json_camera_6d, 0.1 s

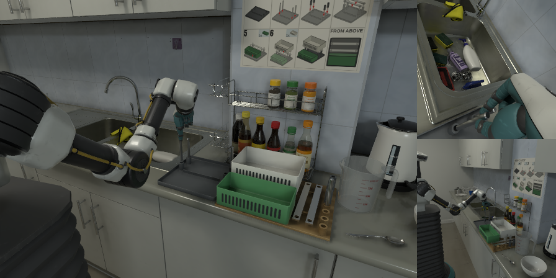R -109 -12 1018, 0 91 42, -21 -41 89, 1, tips 15 34 125, 16 55 126, 6 45 63, -10 43 56, -22 41 51. Base. Camera 1376, -1 -92 -38
{"arm": {"position": [-0.109, -0.012, 1.018], "rotation": [-0.977, 0.088, -0.194, -0.213, -0.407, 0.888], "gripper": 0.001, "thumb": [0.015, 0.034, 0.125], "index": [0.016, 0.055, 0.126], "middle": [0.006, 0.045, 0.063], "ring": [-0.010, 0.043, 0.056], "little": [-0.022, 0.041, 0.051]}, "base": [0.000, 0.000, 0.000]}

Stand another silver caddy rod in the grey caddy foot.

{"arm": {"position": [-0.110, -0.009, 1.019], "rotation": [-0.977, 0.087, -0.193, -0.212, -0.407, 0.889], "gripper": 0.000, "thumb": [0.017, 0.045, 0.121], "index": [0.018, 0.043, 0.122], "middle": [0.006, 0.045, 0.063], "ring": [-0.011, 0.042, 0.056], "little": [-0.021, 0.041, 0.051]}, "base": [0.000, 0.000, 0.000]}
